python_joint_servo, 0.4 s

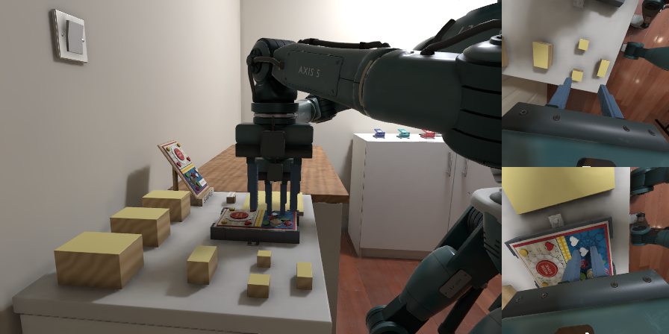R joints 73 18 -87 89 -106 87 -19, 454 -31 45, -1 0 -100, -100 1 1, 19. L joints 69 47 -66 106 79 -101 -36, 449 213 138, 0 0 -100, -100 1 0, 50. Torso joints 367. Base. Camera 426 710 291, 11 -97 -19, -99 -12 0
right.servo_j([1.273, 0.319, -1.524, 1.546, -1.842, 1.515, -0.332])
right.gripper.move(0.019)
left.servo_j([1.210, 0.822, -1.159, 1.851, 1.370, -1.769, -0.624])
left.gripper.move(0.050)
torso.move(0.367)
base.move(0.000, 0.000, 0.000)

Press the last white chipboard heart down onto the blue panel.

right.servo_j([1.277, 0.319, -1.521, 1.550, -1.839, 1.519, -0.330])
right.gripper.move(0.007)
